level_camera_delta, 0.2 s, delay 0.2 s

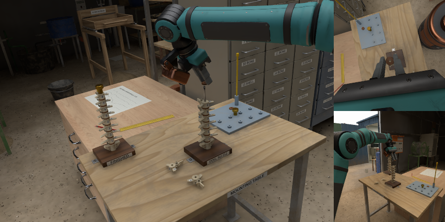R 94 327 897, 41 88 24, 50 0 -87, 23. Camera 605, -4 43 90, 99 10 0

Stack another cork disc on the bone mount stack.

R494492480500501500498
